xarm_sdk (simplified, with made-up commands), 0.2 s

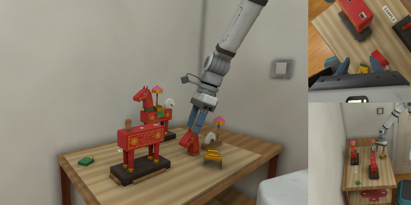R 472 135 981, 8 30 -95, 96 -27 0, 61. Camera -80 515 1177, 91 -38 -17, -38 -92 2
arm.set_servo_cartesian([471.6, 135.0, 980.8, -179.7, -18.2, 74.5])
arm.set_gripper_position(472)

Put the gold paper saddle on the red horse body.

arm.set_servo_cartesian([459.8, 92.2, 959.0, -179.8, -18.0, 65.3])
